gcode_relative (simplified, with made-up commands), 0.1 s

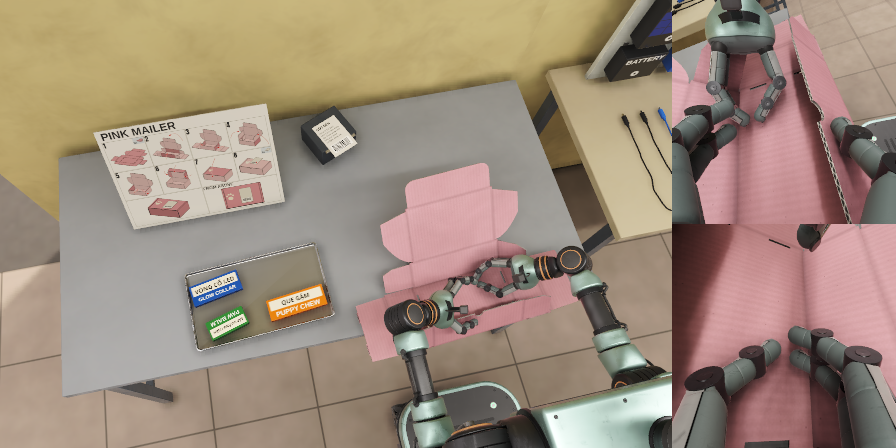R 450 -21 821, 15 79 -59, 91 12 39, 6, tips 0 -11 145, 12 12 146, -12 12 147. L 388 41 877, 11 -83 -55, -93 11 -35, 82, tips 0 49 146, 12 -50 146, -12 -50 146. Base. Camera 145 444 2185, 37 -9 -93, -21 -98 1

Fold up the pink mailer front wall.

T1 G91 G1 X0.0 Y0.0 Z0.0 A0.0 B0.0 C0.0 S20.6
T2 G91 G1 X4.2 Y-1.4 Z-7.5 A0.4 B-2.4 C-1.6 S77.7
